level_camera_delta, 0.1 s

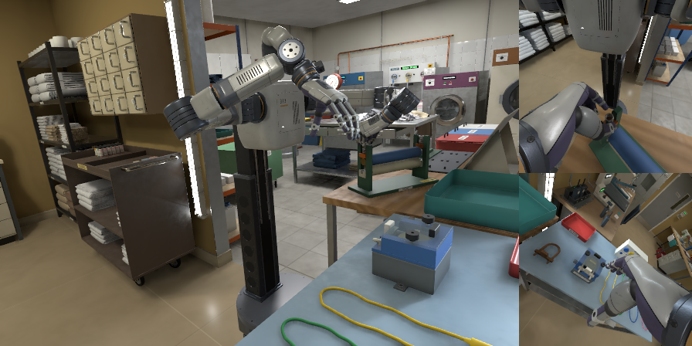R 177 120 788, 0 100 0, 74 0 -67, 96, tips 15 -12 123, 21 106 124, 4 106 125, -13 107 122, -28 104 102. L 398 230 1221, 5 83 56, 100 0 -8, 15, tips 15 -26 125, 15 -68 125, 7 -42 72, -10 -40 65, -22 -40 59. Base. Camera 444, -2 26 97, 100 8 0

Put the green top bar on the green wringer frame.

R500500500t500500500 L500470500500500500499t500500500i500500500m499499501r500499501l501501501 B500500500
